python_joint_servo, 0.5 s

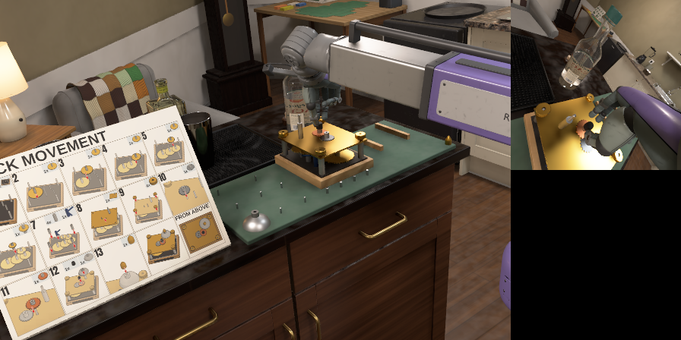R joints -32 97 182 -34 -83 68, 708 292 134, -1 -1 -100, 81 -59 0, 23, tips 15 29 122, 24 66 123, 6 67 123, -8 30 75, -19 31 69. Torso joints 710. Base. Camera -412 626 599, 88 -13 -45, -21 -97 -12
arm.servo_j([-0.552, 1.686, 0.182, -0.595, -1.441, 1.180])
arm.gripper.move(0.023)
arm.move_thumb(0.015, 0.029, 0.122)
arm.move_index(0.024, 0.066, 0.123)
arm.move_middle(0.006, 0.067, 0.123)
arm.move_ring(-0.008, 0.030, 0.075)
arm.move_little(-0.019, 0.031, 0.069)
torso.move(0.710)
base.move(0.000, 0.000, 0.000)

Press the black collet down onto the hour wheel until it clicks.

arm.servo_j([-0.552, 1.667, 0.180, -0.597, -1.425, 1.192])
arm.gripper.move(0.024)
arm.move_thumb(0.015, 0.028, 0.122)
arm.move_index(0.024, 0.067, 0.123)
arm.move_ring(-0.008, 0.031, 0.077)
arm.move_little(-0.018, 0.033, 0.071)
